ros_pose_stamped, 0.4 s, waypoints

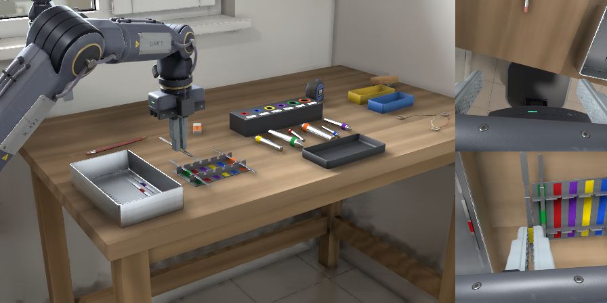R 587 -159 84, 2 0 -100, 99 -14 2, 5. L 437 88 185, 0 0 -100, 0 -100 0, 110. Camera -141 -1093 549, 63 68 -38, 73 -68 -1
right_pose: {position: {x: 0.5867, y: -0.1593, z: 0.0837}, orientation: {x: 0.754, y: 0.657, z: 0.007, w: 0.005}}
right_gripper: {position: 0.0052}
left_pose: {position: {x: 0.4372, y: 0.0880, z: 0.1851}, orientation: {x: -1.000, y: 0.000, z: 0.000, w: 0.000}}
left_gripper: {position: 0.1100}

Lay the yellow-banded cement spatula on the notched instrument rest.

right_pose: {position: {x: 0.6690, y: -0.1737, z: 0.0545}, orientation: {x: 0.756, y: 0.654, z: 0.016, w: 0.018}}
right_gripper: {position: 0.0045}
left_pose: {position: {x: 0.4372, y: 0.0882, z: 0.1849}, orientation: {x: -1.000, y: 0.000, z: 0.000, w: 0.000}}
